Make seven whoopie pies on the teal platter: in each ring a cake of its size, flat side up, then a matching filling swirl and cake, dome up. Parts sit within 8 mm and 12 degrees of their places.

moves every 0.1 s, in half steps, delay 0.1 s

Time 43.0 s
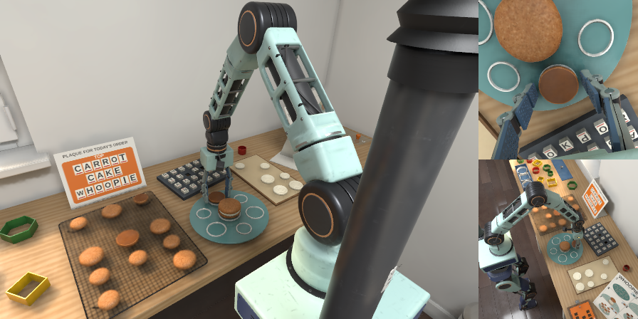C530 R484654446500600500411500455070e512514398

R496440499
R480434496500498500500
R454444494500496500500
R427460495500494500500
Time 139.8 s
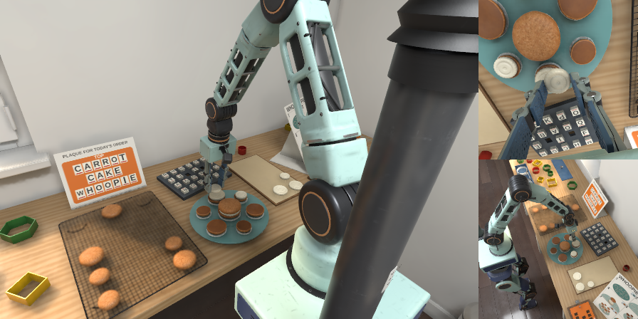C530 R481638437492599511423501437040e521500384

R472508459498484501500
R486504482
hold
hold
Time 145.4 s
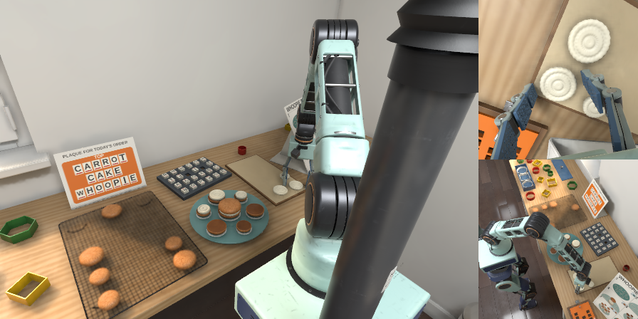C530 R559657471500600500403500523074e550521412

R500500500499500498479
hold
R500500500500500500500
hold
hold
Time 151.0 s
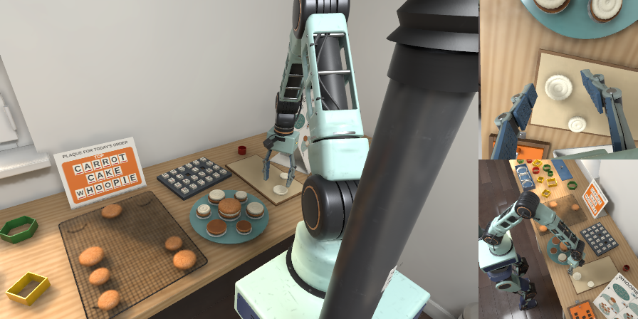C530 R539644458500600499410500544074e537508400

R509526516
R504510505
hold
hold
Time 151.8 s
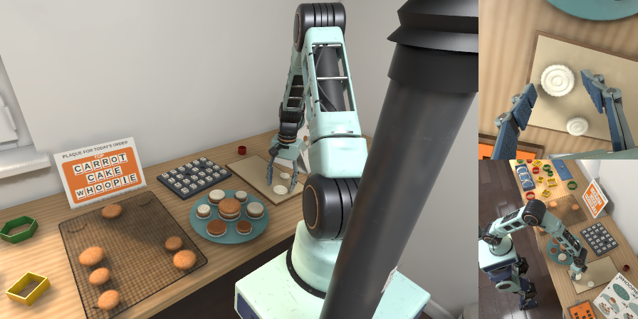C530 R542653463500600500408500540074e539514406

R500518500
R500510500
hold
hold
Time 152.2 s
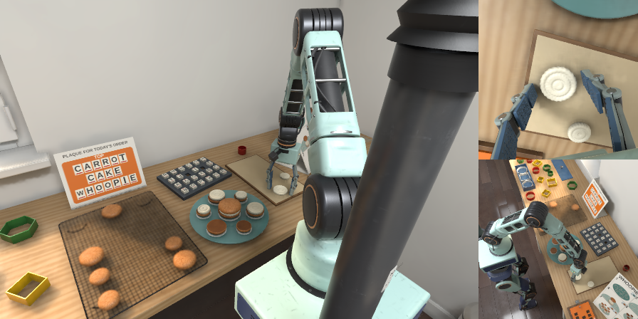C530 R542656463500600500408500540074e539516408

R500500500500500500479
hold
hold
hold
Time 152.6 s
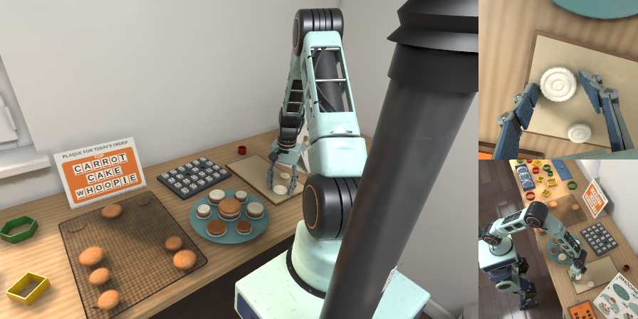C530 R542656462500600500408500540063e539516408

hold
hold
R500486500
R499470498
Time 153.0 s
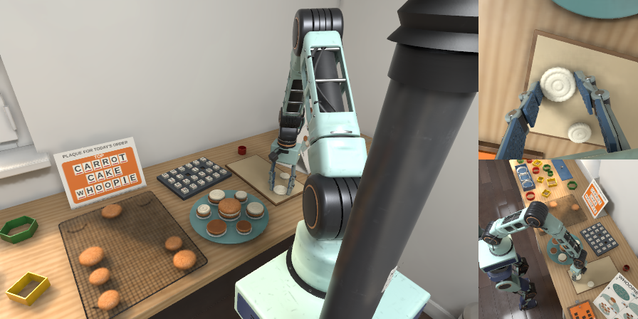C530 R542656462500600500408500540054e539516408

R491452490500496500500
R478440478500492500500
R455442460500484500500
R438452440500478500500
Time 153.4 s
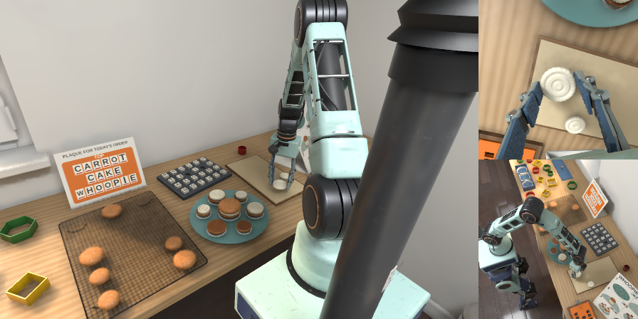C530 R540647460500600500407500537054e538510402

R427462431499474498500
R424466428499474498500
R424476428498474501500
R421484425498472501500
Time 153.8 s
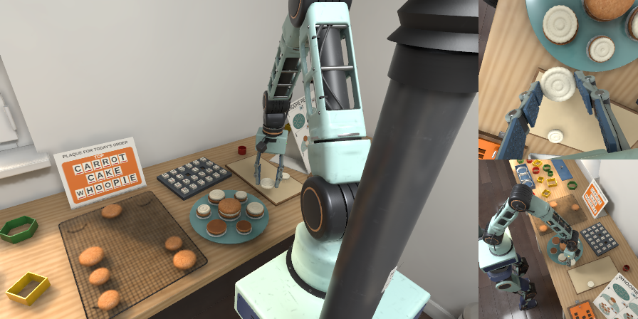C530 R526638446501600501402501520054e533500389

R418494424498470501500
R418500424498470501500
R420508423498472501500
R421512425498472501500
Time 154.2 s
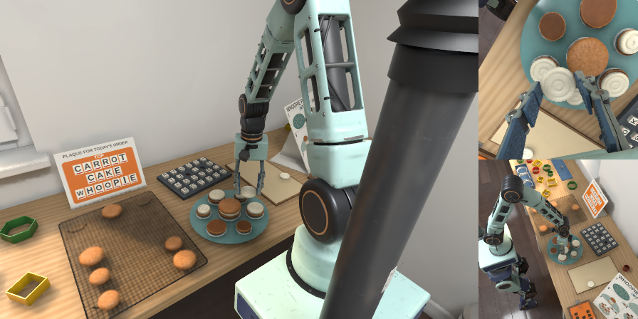C530 R508636430500600501400500498054e528495379

R421516425498472501500
R424518430498474501500
R442516445498480501500
R463510466500488500500
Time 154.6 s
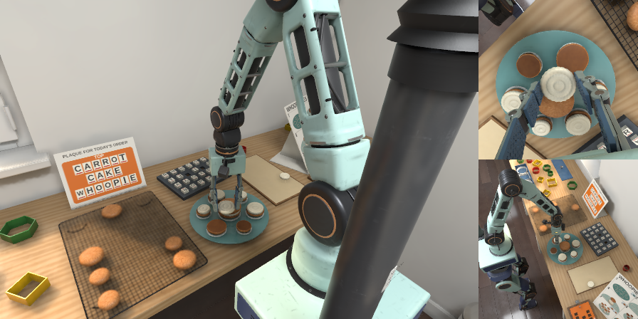C530 R491639413501600500403501477054e521495374

R482504483
R494500494499498503500
R500500500
hold
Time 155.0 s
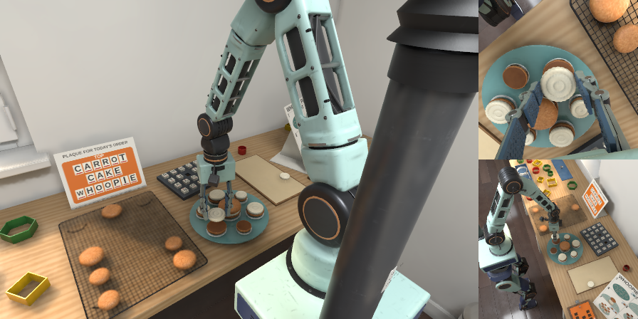C530 R486640409500600500404501472054e518495373

R500502500
R499512503
R499526504
R500542506
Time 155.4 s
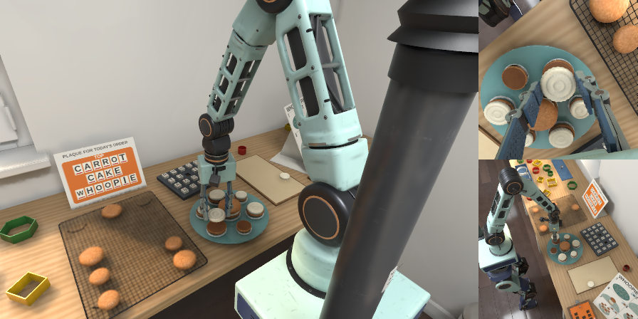C530 R486641409500600500404500472054e518496374

R501550504
R501536502
R500520500
hold
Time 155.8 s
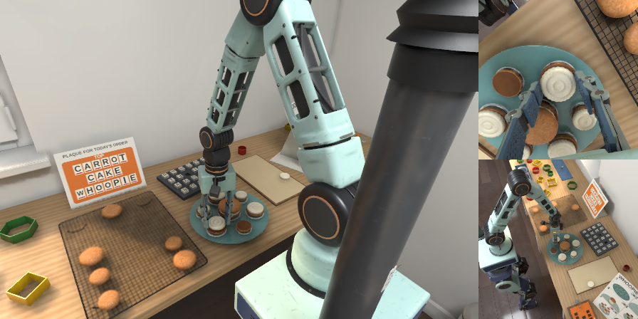C530 R486650410500600500404500472054e513501381

hold
hold
hold
R500500500500500500510
hold
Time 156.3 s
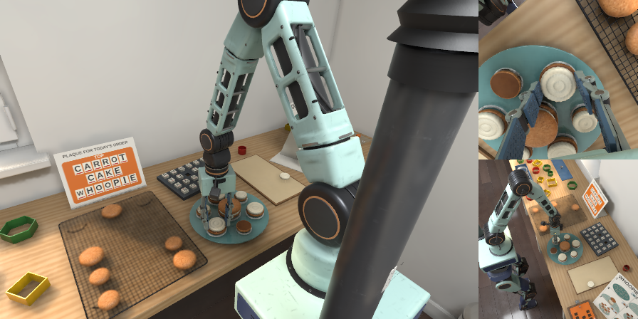C530 R486651410500600500404500472054e513501381

hold
hold
R500494500
R500482500
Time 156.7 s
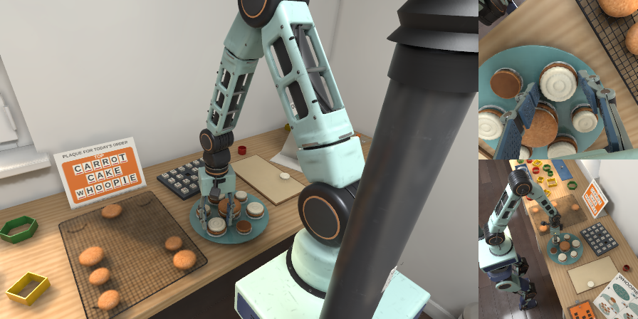C530 R486651410500600500404500472064e513501381

R503464501
R509446508
R521444525500504500500
R538458546499510498500
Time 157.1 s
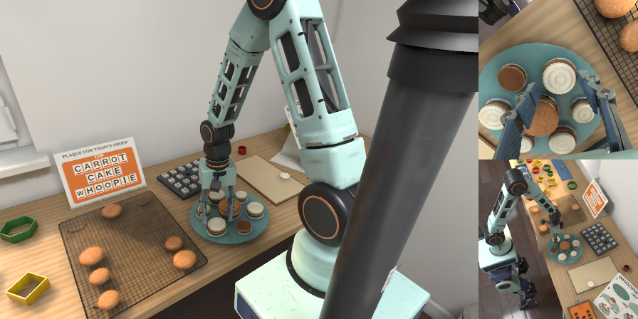C530 R487644410500600500404500472064e517497377

R553474565499514498500
R561482577500514500500
R566486579500514500500e535508530
R569488581500516500500
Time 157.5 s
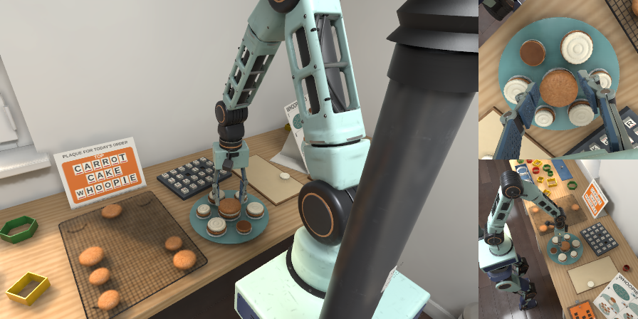C530 R497637423500600500402500480064e524495377

R566490579500516500497
R566494579502516499500
R566496579502516499500
R565498577501514497500
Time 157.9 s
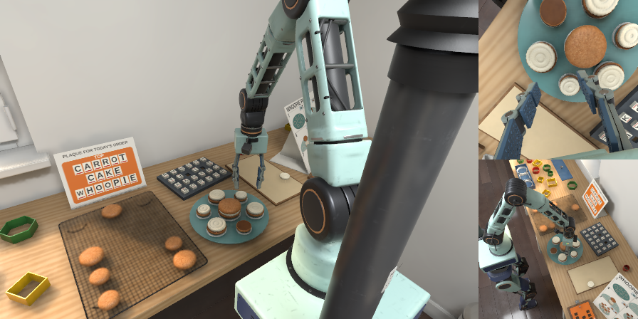C530 R512635441500600500400500492061e531498385

R566502579501514497500
R566508579502516499500
R564514578503516501500
R566520579502516499500
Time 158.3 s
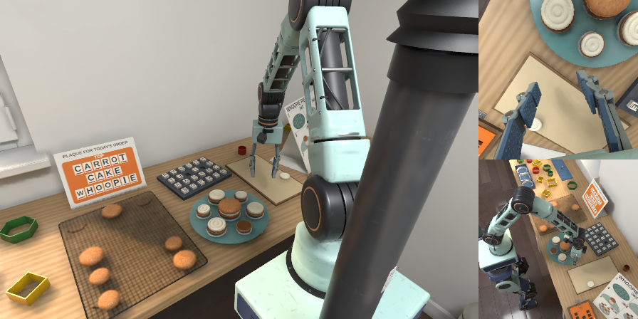C530 R526635458500600499400500504061e535504394

R563528576502514499500
R560538575502514499500
R557542570502514499500
R555546566502512499500
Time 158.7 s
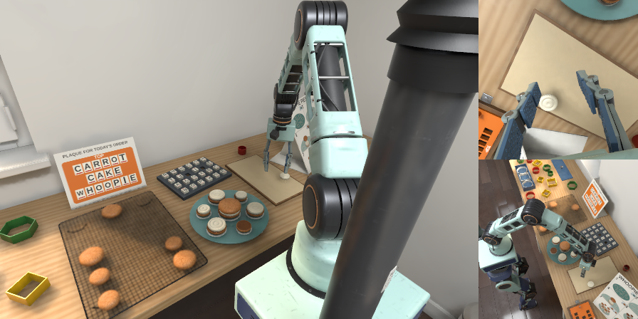C530 R539641475500600499401500515061e540515406

R545542555502510499500
R532532540502508499500
R516516522
hold
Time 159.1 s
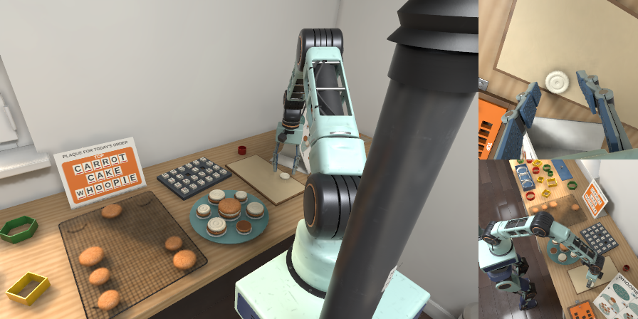C530 R549650486500600499403501522061e544527416

hold
R500500500
hold
R500504500
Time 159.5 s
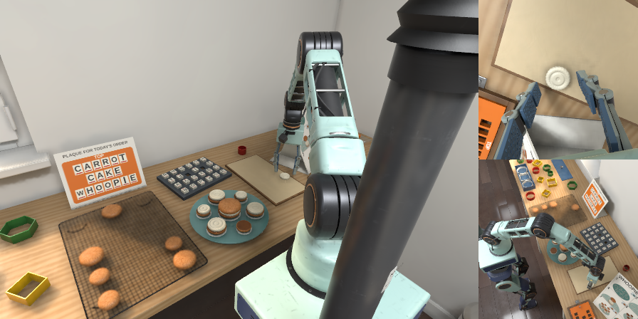C530 R550651487500600500403500523061e544528416

R499512498
R499520498
R499524498
R500522500
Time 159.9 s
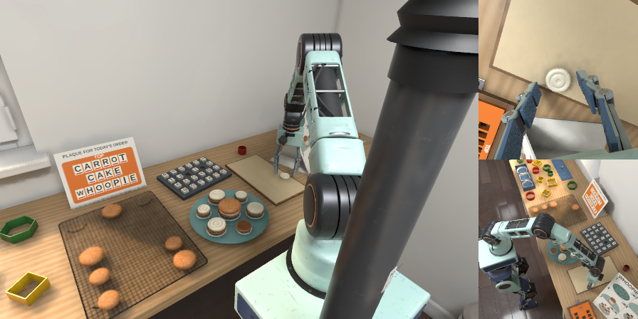C530 R550653487501600500403501523061e544529417

R502514499
R500508500
R500502500
hold
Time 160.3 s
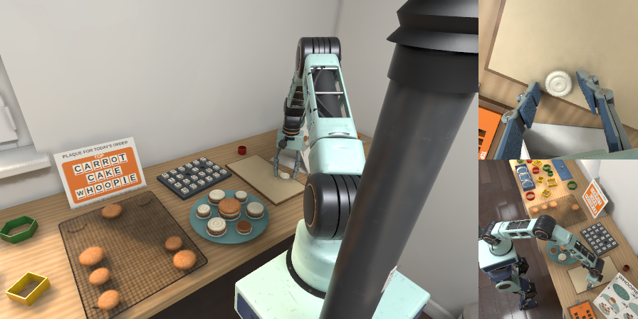C530 R550656487501600500403501523061e544531418

R500500500500502500478
R500500500
hold
hold
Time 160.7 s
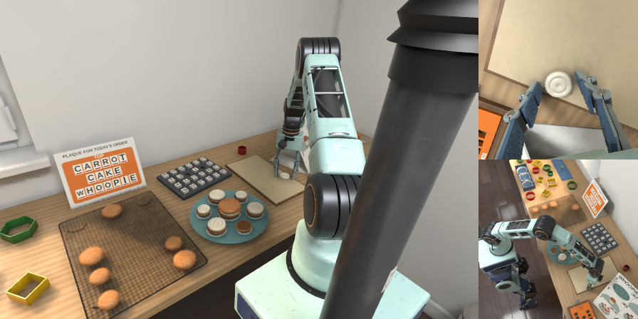C530 R550657487500600500403501524052e544531418

hold
hold
hold
hold
R500486500
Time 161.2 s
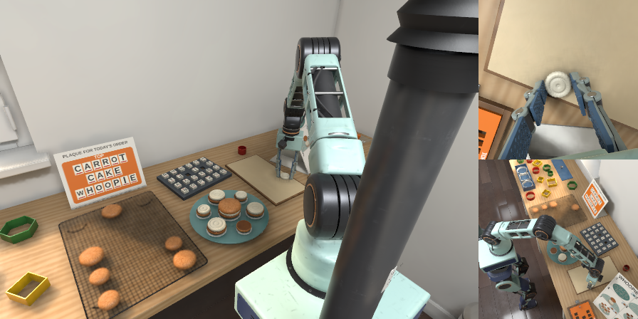C530 R550657487501600500403501524040e544531418

R499470498
R494452487500498500500
R486442475500494500500
R471446451500490500500
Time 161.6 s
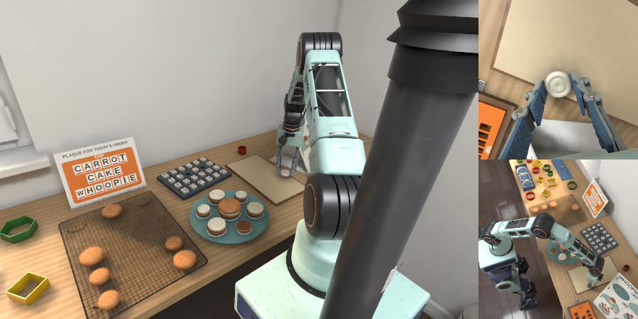C530 R550651486500600500403500523040e544527416

R459458427500486500500
R451466415498482501500
R450470411498482501500
R449476409498482501500
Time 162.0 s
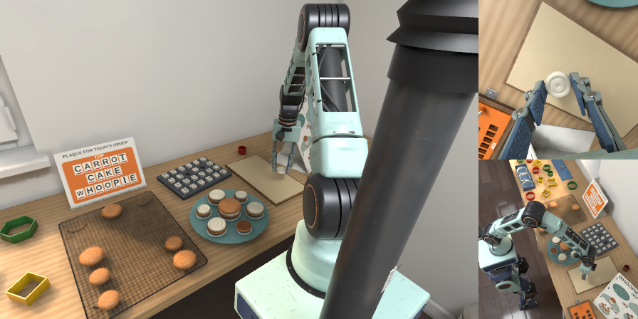C530 R542641472500600501401500513040e541513404

R448480407497482499500
R446486406497482499500
R445494404498482501500
R448502406498482501500
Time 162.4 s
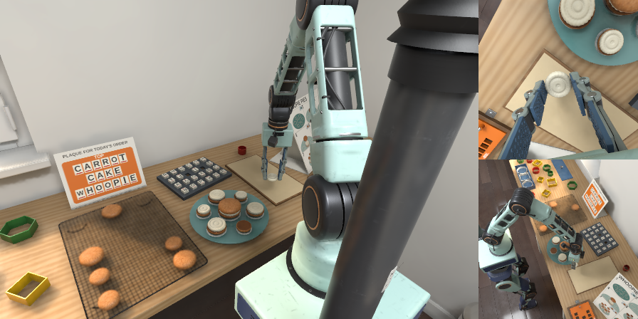C530 R531636452501600501400501500040e537501391

R447506404498480501500
R445510404498480501500
R446514406497482499500
R447516410497482499500
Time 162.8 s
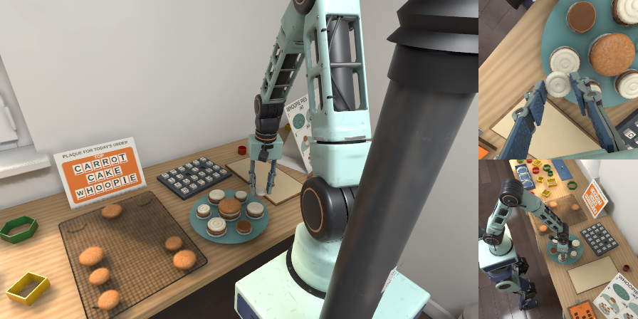C530 R519637431500600501401500485040e533495380

R451516415498482501500
R463514432498486501500
R475508456498492501500
R487504481
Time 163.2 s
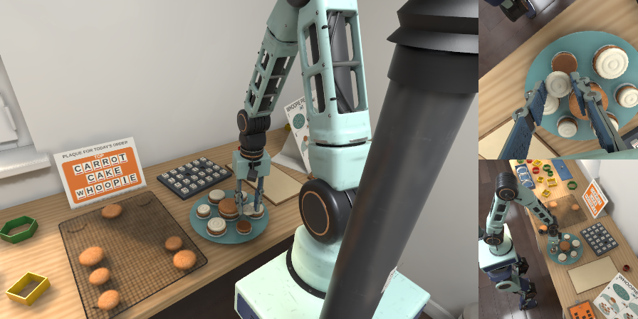C530 R509640413501600501404501473040e529493374

hold
hold
hold
R498512501
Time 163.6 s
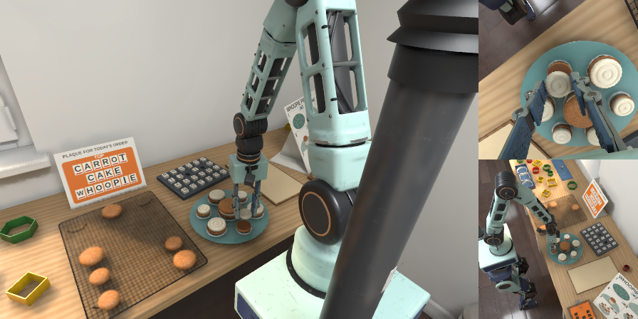C530 R508641411501600500404501472040e528493373

R498528501
R498542501
R500548500
R500536500
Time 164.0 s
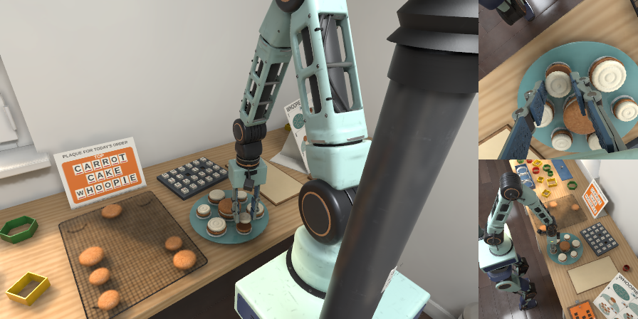C530 R508646411500600500404500472040e525496378

R500520500
hold
hold
hold
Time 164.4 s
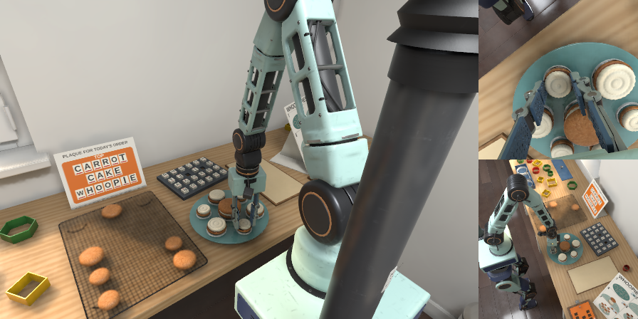C530 R508651411500600500404500472040e523499383

R500500500500500500509
hold
hold
hold
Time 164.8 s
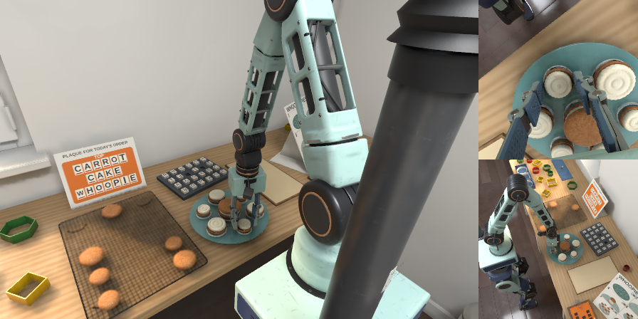C530 R508651411500600500404500472049e523499383

R500498500
R500486500
R497470499
R489452499500498500500
R478440503
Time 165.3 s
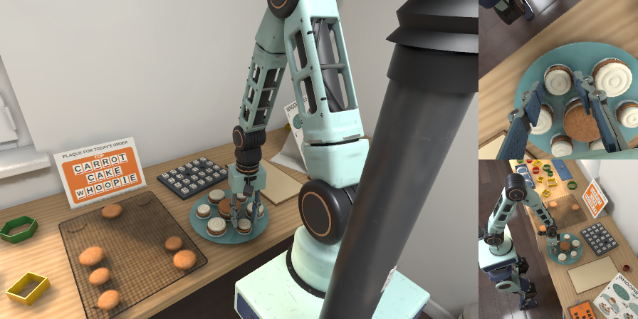C530 R507648411500600500404500472049e524497380

R448448509503496501500e508482466
R420466512503492501500e487496485
R399480514503490501500
R393486514503490503507
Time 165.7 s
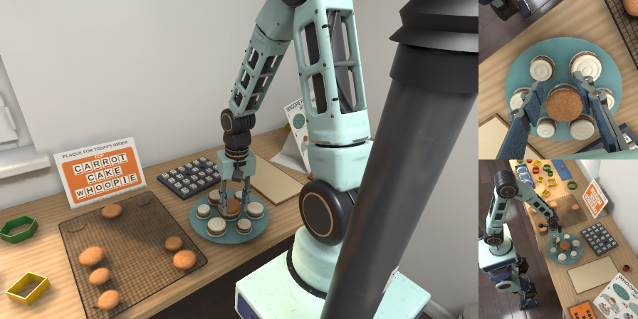C530 R497638412500600502405500468049e525493373

R389488515503490503500
R391490515503490503513
R391492515503490503500
R389494515503490503511
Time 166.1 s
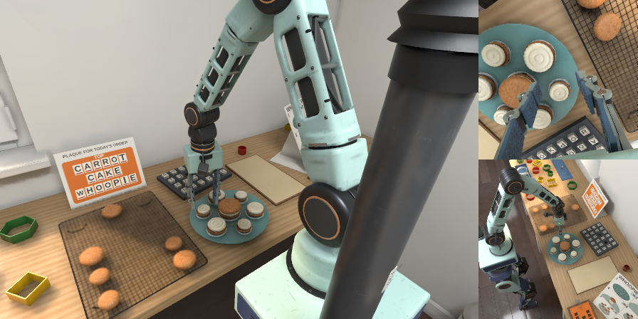C530 R474635415499600504408500461062e516496374

R391496515505490503500
R394498516505490503508
R393502514504490505500
R394508516504490505500
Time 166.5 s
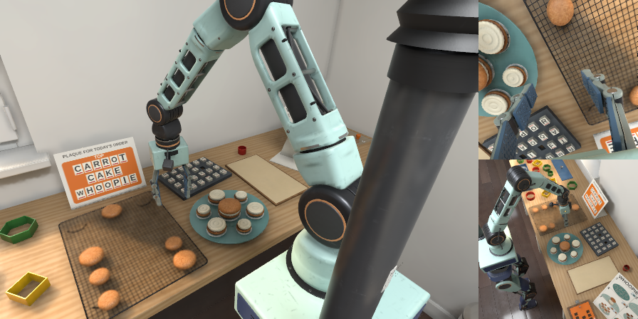C530 R450634419497600506411501455078e504503377

R391514515505490503500
R391518515505490503500
R394524516504490505500
R396530517504490505500
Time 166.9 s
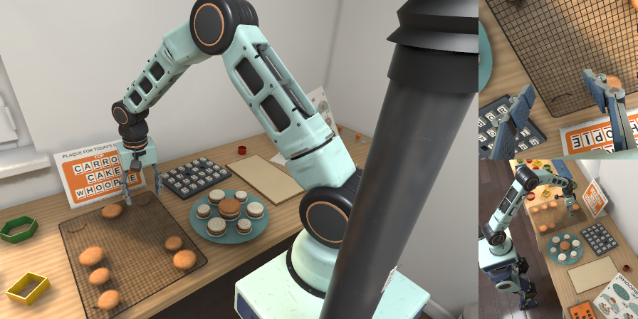C530 R426637422496600508415501448078e491514380

R399536514505490503500
R405536512505492503500
R430530510503494503500
R456520508503496503500
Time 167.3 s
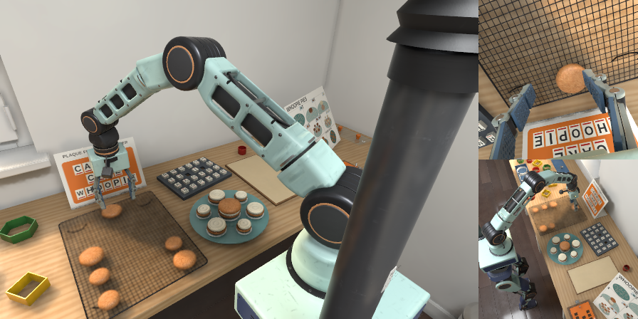C530 R404644424494599510418501442078e478531383

R478510505
R492502501501498504500
hold
hold
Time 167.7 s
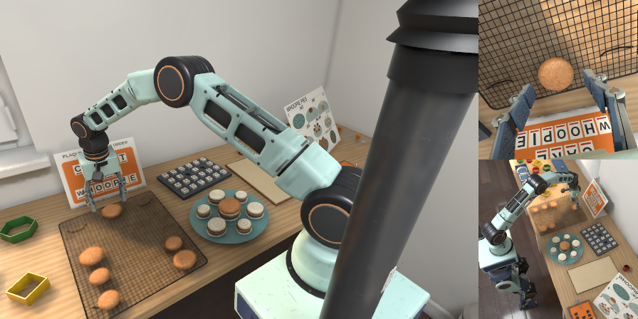C530 R398647425493599511420501441078e474537383

R501502502
R501504502
R503508503
R503510503
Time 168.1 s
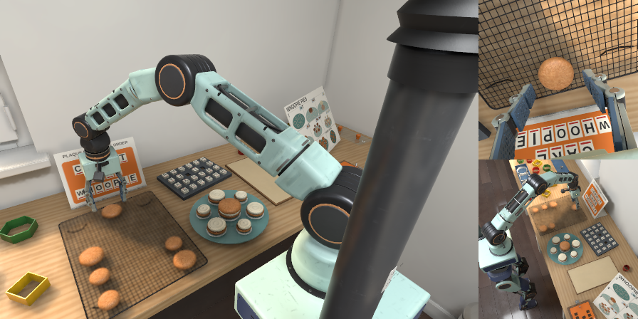C530 R399647426492599511420500440078e475536383

R501510502
R500510500
R500510500
R500510500
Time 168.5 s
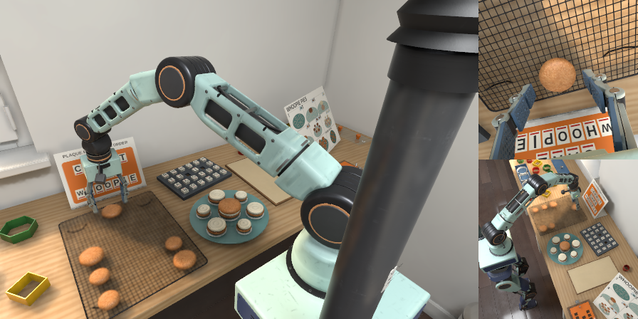C530 R399649426492599511420500440078e474537384

R500510500
R500512500
R500512500
R500510500
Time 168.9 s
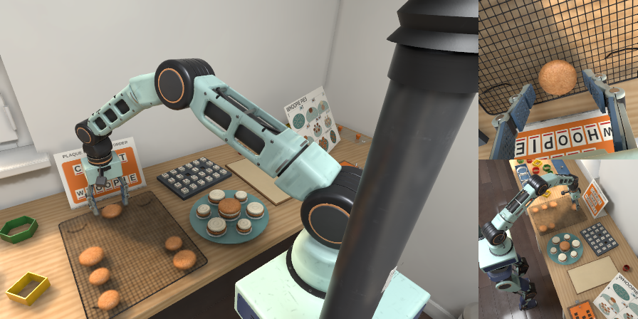C530 R399652426492599511420500440078e474539384

R500508500
R500510500
R498510501
R500510500
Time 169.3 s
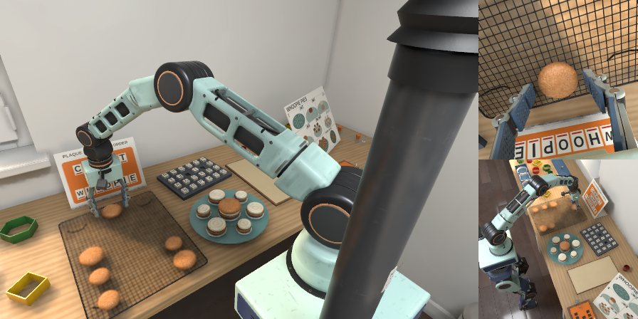C530 R399654426492599511420500440078e473540384

R500510500
R500500500
hold
hold
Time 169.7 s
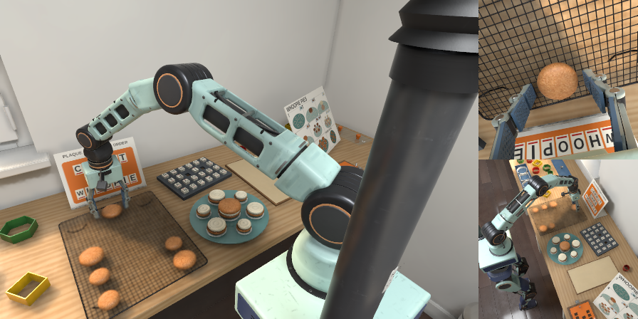C530 R399655426492599511420500440078e473541384

hold
hold
hold
R500498500
R502494499500500500471
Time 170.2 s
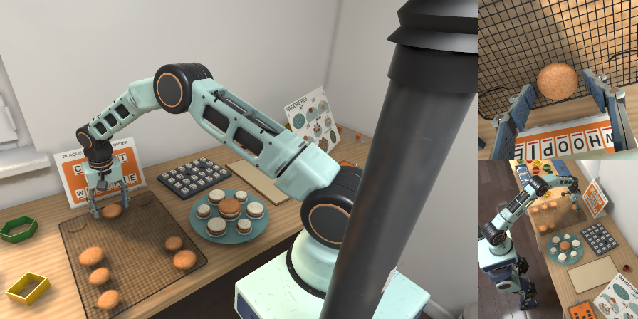C530 R399655426492599511420500440078e473540384

hold
R500498500
hold
hold
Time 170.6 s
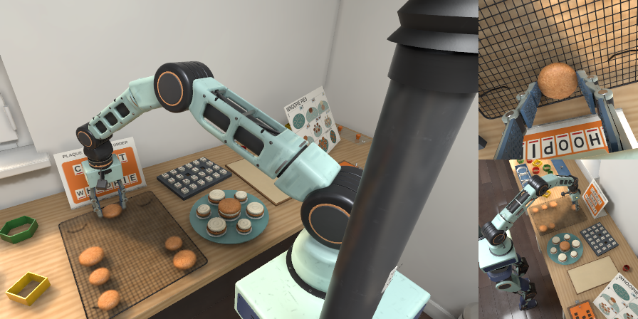C530 R399654426492599511420500440059e473540384

hold
hold
hold
hold
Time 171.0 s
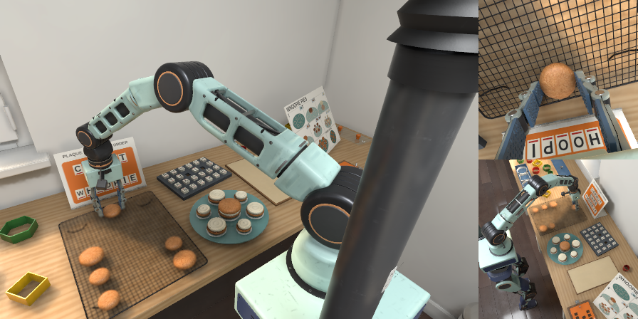C530 R399654426492599511420500440053e473540384

R500500500500500500494
hold
hold
hold
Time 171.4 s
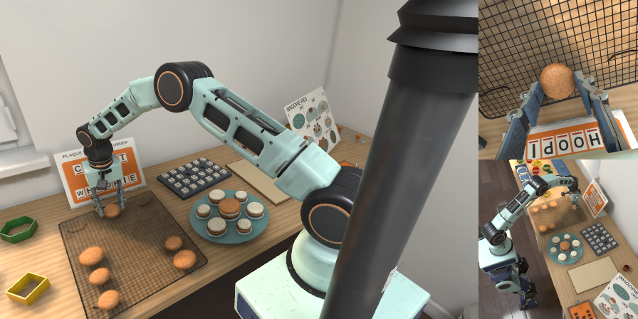C530 R399654426492599511420500440051e473540384

R500488500
R503472501
R514454504500502500507
R530446507500504500500
